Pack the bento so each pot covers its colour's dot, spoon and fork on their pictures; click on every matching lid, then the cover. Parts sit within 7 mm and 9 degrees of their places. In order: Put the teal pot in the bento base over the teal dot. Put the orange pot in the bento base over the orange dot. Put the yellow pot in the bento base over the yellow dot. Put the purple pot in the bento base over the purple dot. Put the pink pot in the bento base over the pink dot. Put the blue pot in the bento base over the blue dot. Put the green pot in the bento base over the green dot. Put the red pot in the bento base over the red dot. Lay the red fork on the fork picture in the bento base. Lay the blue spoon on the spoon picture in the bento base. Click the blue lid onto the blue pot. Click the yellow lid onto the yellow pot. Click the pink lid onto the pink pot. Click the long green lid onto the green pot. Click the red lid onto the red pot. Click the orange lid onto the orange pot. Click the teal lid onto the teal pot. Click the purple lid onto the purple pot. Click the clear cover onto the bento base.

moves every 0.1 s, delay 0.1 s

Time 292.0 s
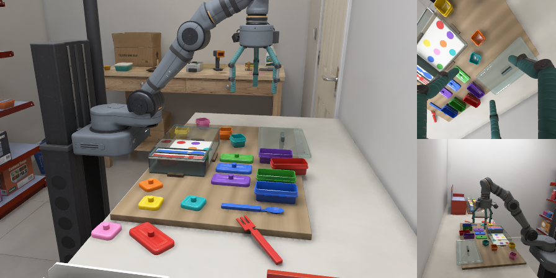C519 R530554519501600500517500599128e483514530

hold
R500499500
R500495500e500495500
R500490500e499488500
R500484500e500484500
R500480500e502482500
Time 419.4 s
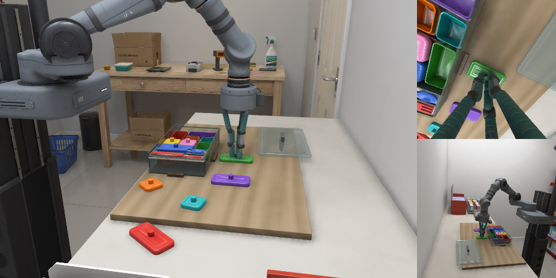C519 R516594484500600500549500587011e476480469

R500488500
R500475500
R500462500
R500457500500499501500
R499468500500493501500
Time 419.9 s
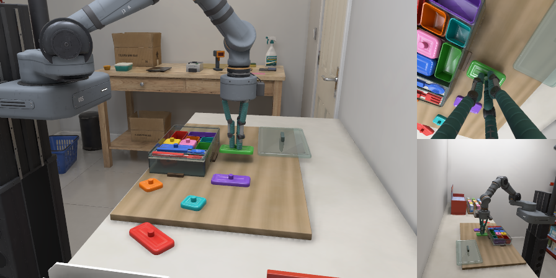C519 R516582484501600500549499587011e471471467

R498484500499486501500
R496494501499483500500
R495497502500482500500
R493498501500482500500
R493498501500482500500e493500498
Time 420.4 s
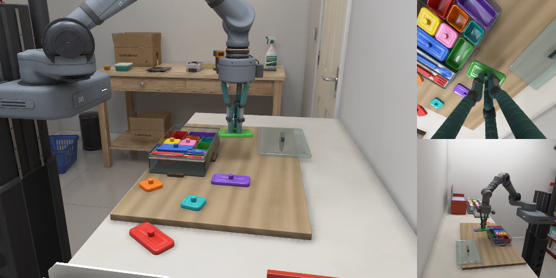C519 R514575484500600500523500597011e468468467

R493499501500482500500e493500498
R493500501501482501500
R493500501501482501500
R493500502500482500500
R493500502500482500500
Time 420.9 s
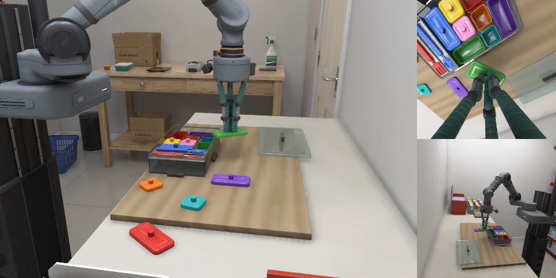C519 R510574485500600500489500599011e465467466

R492500501500482500500
R492500501500482500500
R493500501500482500500
R493501501500482500500
R493501501500482500500
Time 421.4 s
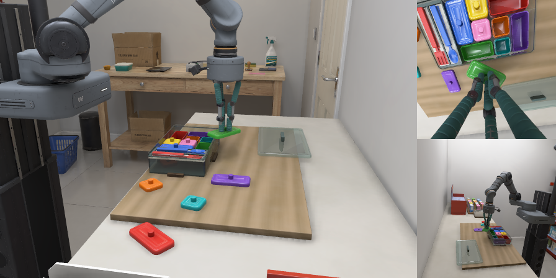C519 R506574486500600500456500590011e463465466

R493501501500482501500
R493500502500483501500
R493501502500483500500
R492501501500482500500
R493500501500482500500
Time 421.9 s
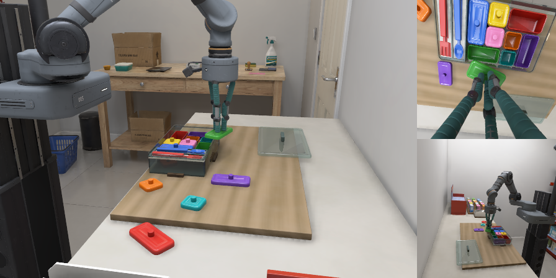C519 R502575486500600500428500570011e461464467

R493501501500484500500
R495501501500487500500
R497501501500491500500
R498500501500495500500
R499500500500497500500
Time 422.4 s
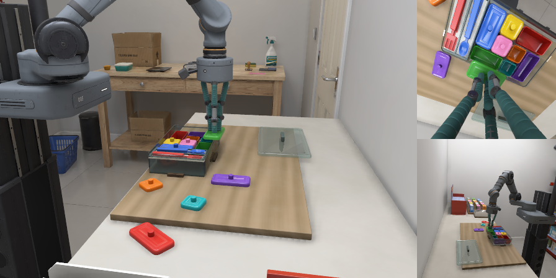C519 R500575487501600500413500550011e460463467

hold
hold
R500500500
hold
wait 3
R494501499
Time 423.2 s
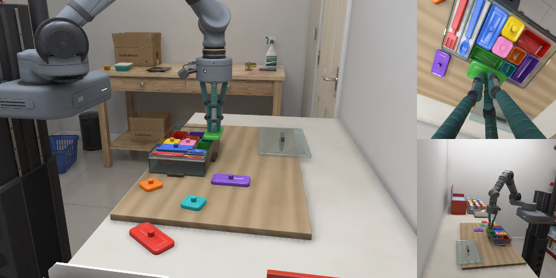C519 R499575487501600500413500549011e459463467

R488502498
R483503496
R482504496501500501500
R487505498
R493506499
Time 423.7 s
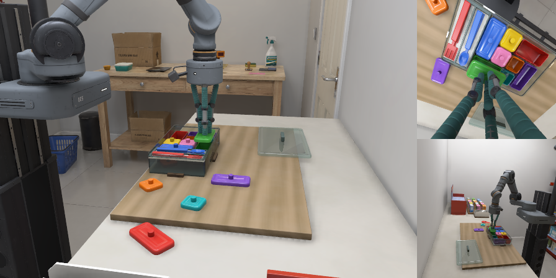C519 R492577485500600501413500549011e456461465

R497508499
R500510500
R501509500
R502507500
R501506498
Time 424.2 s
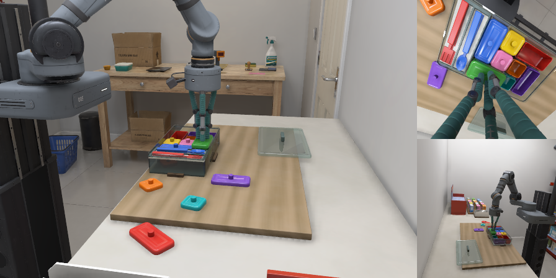C519 R491582485500600501413499548011e458464466

R500506498
R500505499
R500505500
R500505500
R500505499
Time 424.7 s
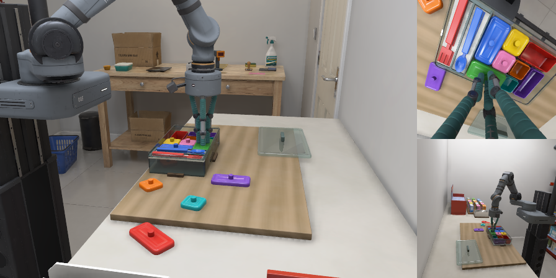C519 R491584484500600501413499549011e459465467

hold
R500502499
hold
hold
R500506500
R500510500
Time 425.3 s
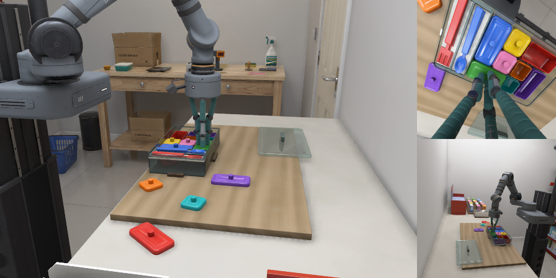C519 R491585484500600501413500549011e459466467

R500510500
R500509499
R500505499
R499501499
hold
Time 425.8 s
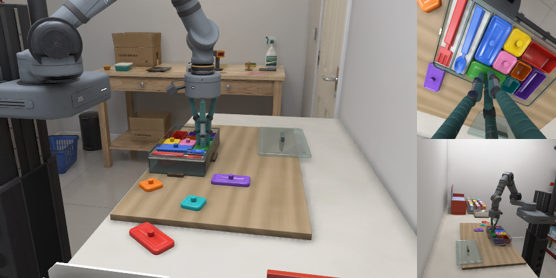C519 R491586484500600501413500549011e459466467

hold
R500500500
R500499500499500500510
R500499500500500500506
hold
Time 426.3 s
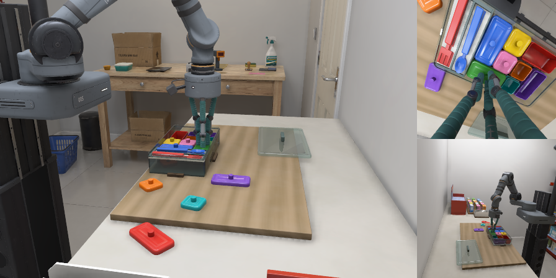C519 R491585484500600500413500548018e459465467

hold
R500498499
R500488498500502500500
R498479493499504500505
R494479478499507500500e483487482
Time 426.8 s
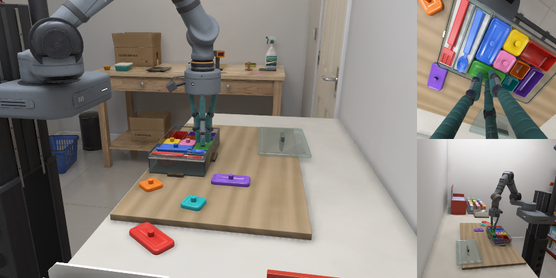C519 R491580483500600500414500551019e456462465

R489485461500510500500
R487493451501511500500
R487499449500512501500
R487503450500513501500
R487505451499512500500
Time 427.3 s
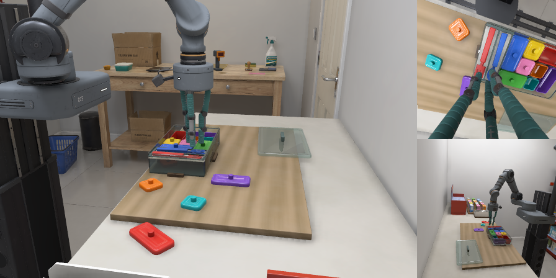C519 R485577458500600501427499568023e448458448

R487506450499512500500
R486507449500512500500
R486508449500512500500
R487508450499513500500
R487509451499513500500e492509471
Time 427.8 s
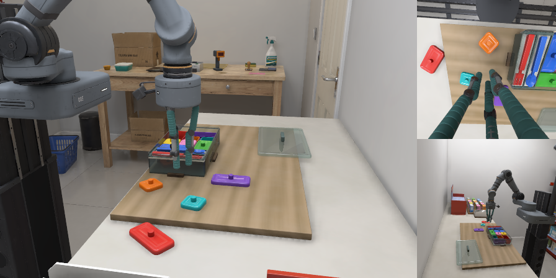C519 R478581430500600501444499583023e444459432

R487509451499512500500e491509471
R486510450499512500500e493511470
R488510450499512500500
R488510452500512500500
R488509456500511500500
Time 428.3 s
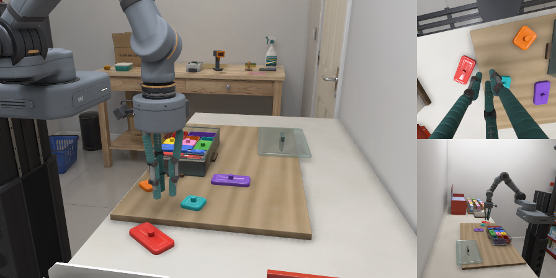C519 R472586403500600501465499594023e440465415

R490507465499508500500
R493506475499506500500
R497504485499504500500
R499501492499502500500
R500500497
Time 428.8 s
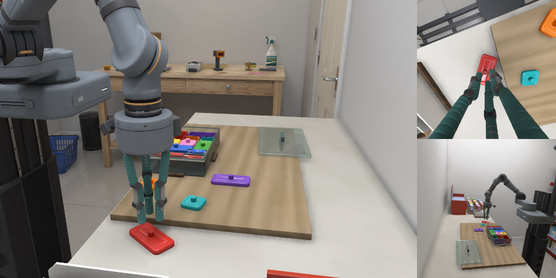C519 R469589390500600501475499597023e439468407

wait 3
R500500500
hold
hold
R500510500500501500500
R500519500
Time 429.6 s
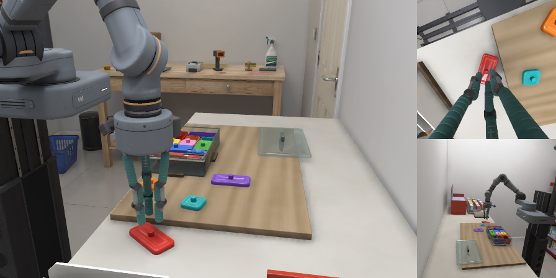C519 R469589390500600500475500597023e439469407

R500521500
R500516500
R500510500
R500505500
hold
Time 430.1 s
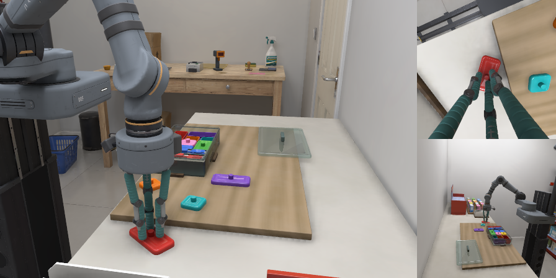C519 R469598390500600500476500597023e442474405

hold
hold
R500502500500500500478
hold
hold
hold
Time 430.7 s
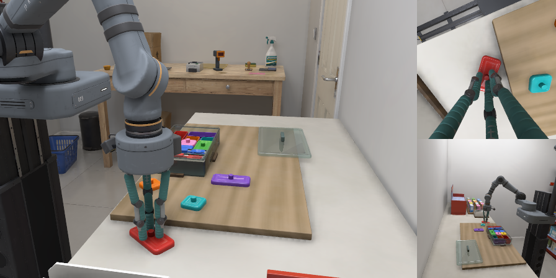C519 R469598390500600500476500597014e442474405

R500501500
hold
hold
hold
hold
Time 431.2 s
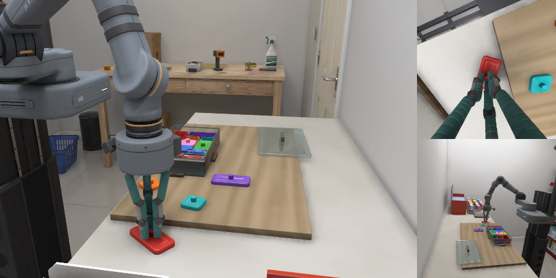C519 R469598390500600500476500597012e443474405

hold
R500489501500501500500
R500477505500503500500
R501468516500507500500
R501466529500510501500
R502470539500511501500
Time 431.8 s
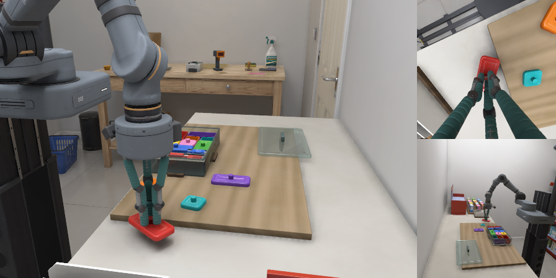C519 R469588395501600500483501599012e438464412

R502477545501511501500e491480530
R502483549501511501500
R502488551501512500500
R502491552501512500500
R503493552501511501500
